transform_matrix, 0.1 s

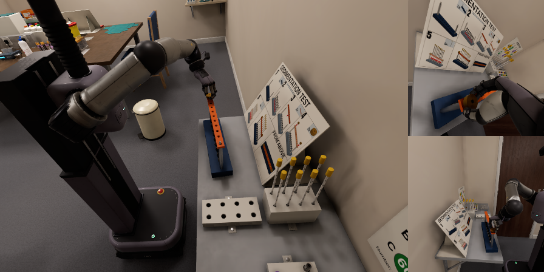R 456 140 977, 0 1 -100, 57 -82 -1, 24, tips 12 21 104, 20 57 105, 6 57 105, -8 34 50. Base. Camera 470 -620 1437, -6 74 -67, 100 -1 -9
matrix: 0.823 0.568 -0.004 0.456 0.568 -0.823 0.005 0.140 -0.001 -0.007 -1.000 0.977; gripper: 0.024; thumb: 0.012 0.021 0.104; index: 0.020 0.057 0.105; middle: 0.006 0.057 0.105; ring: -0.008 0.034 0.050
base: 0.000 0.000 0.000

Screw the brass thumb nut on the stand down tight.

matrix: 0.918 0.395 -0.002 0.455 0.395 -0.918 -0.004 0.141 -0.003 0.003 -1.000 0.977; gripper: 0.025; thumb: 0.012 0.019 0.104; index: 0.020 0.059 0.105; middle: 0.006 0.059 0.105; ring: -0.008 0.034 0.052
